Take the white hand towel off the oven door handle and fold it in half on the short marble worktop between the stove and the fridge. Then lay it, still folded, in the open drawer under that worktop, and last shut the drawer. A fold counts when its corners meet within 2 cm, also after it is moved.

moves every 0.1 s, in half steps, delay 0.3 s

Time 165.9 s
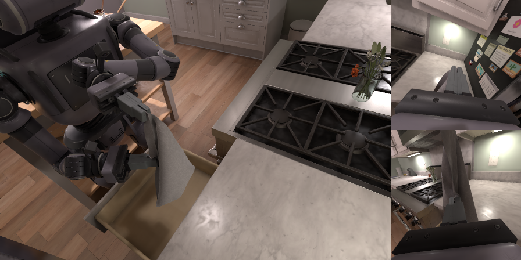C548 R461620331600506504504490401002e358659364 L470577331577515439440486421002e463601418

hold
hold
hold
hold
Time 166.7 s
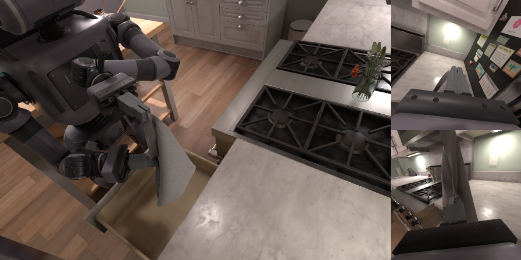C548 R461620331600506504504490401002e358659364 L470577331577515439440486421002e463601418

hold
hold
hold
hold
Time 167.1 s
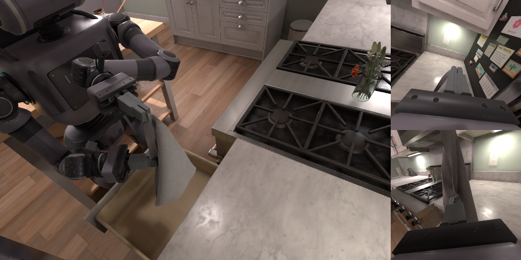C548 R461620331600506504504490401002e358659364 L470577331577515439440486421002e463601418

hold
R502508500499500504540
R502508500499500504540
R500508500499500504540
R500508500499500504540
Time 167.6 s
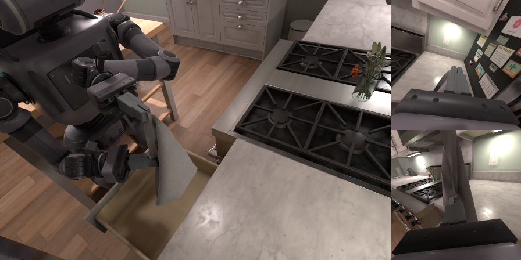C548 R461620331600506504504490401002e358659364 L470577331577515439440486421002e463601418

R500500500498500502527
hold
hold
hold
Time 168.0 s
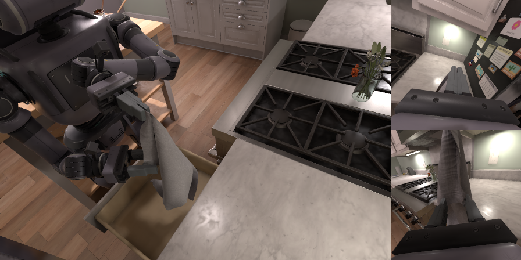C548 R461621331600507504504490401042e358659364 L470576331578514438440486421002e463600418

hold
hold
hold
hold
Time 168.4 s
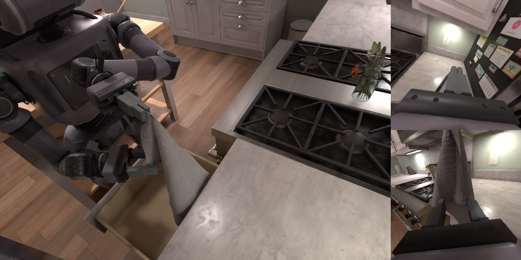C548 R461621332600508504504489401050e358659364 L470576331578514438440486421002e463600418

hold
hold
hold
hold
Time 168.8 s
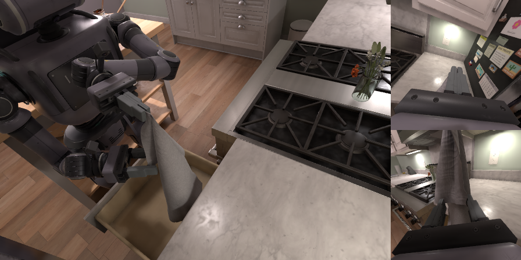C548 R461621332600508504504489401050e358659364 L470577331578514438440486421002e463600418

hold
hold
hold
hold
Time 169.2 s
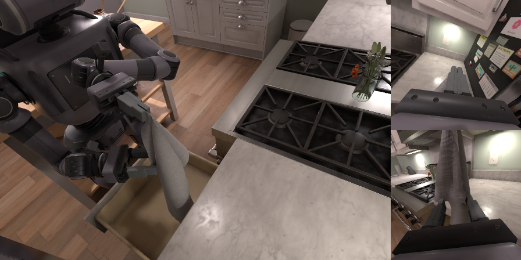C548 R461621332600508504504489401050e358659364 L470577331578514438440486421002e463600418

hold
hold
hold
hold
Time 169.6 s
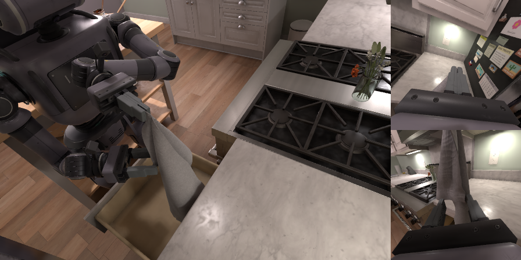C548 R461621332600508504504489401050e358659364 L470577331578514438440486421002e463600418

hold
hold
hold
hold
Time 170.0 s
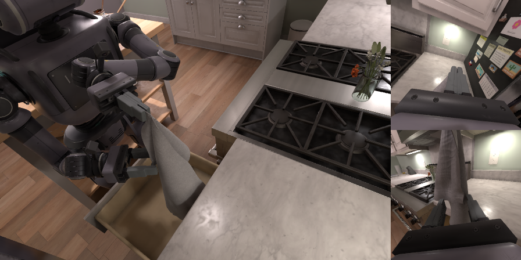C548 R461621332600508504504489401050e358659364 L470577331578514438440486421002e463600418

hold
hold
hold
hold
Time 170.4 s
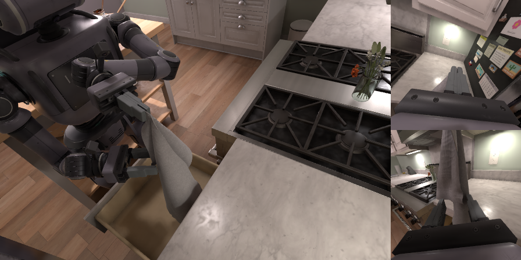C548 R461621332600508504504489401050e358659364 L470577331578514438440486421002e463600418

hold
hold
hold
hold
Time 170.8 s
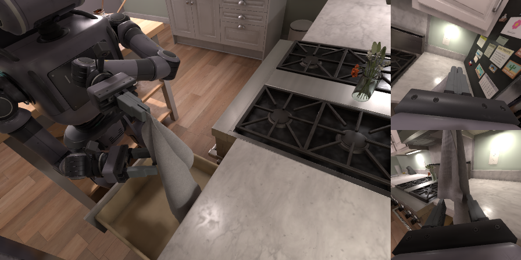C548 R461621332600508504504489401050e358659364 L470577331578514438440486421002e463600418

hold
hold
hold
hold
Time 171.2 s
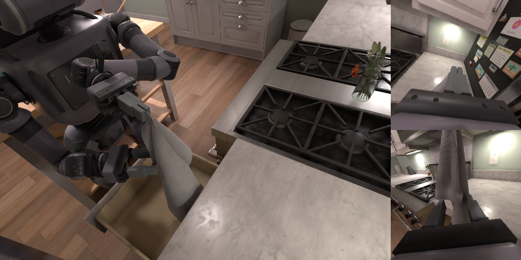C548 R461621332600508504504489401050e358659364 L470577331578514438440486421002e463600418

hold
hold
hold
hold
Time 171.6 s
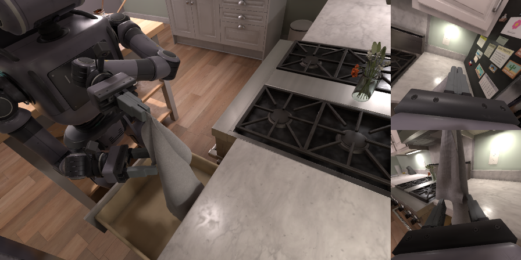C548 R461621332600508504504489401050e358659364 L470577331578514438440486421002e463600418

hold
hold
hold
hold
